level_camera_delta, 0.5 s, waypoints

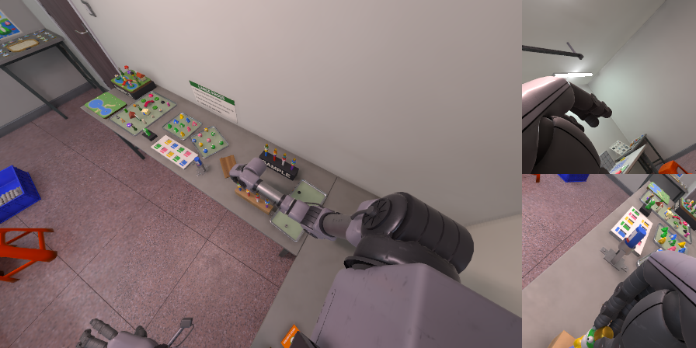R -120 822 427, 0 100 -1, -87 0 49, 7, tips 13 34 124, 21 56 126, 5 56 125, -12 41 58, -27 39 53. L -378 599 -125, -77 61 19, 58 79 -19, 96, tips 15 12 123, 26 -105 124, 5 -106 125, -16 -106 122, -40 -102 103. Base. Camera 983, 0 87 50, 100 0 0

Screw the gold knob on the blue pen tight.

R499500500500545500493t507523491i499487495m500490495r500501498l500501498 L500500500 B500500500
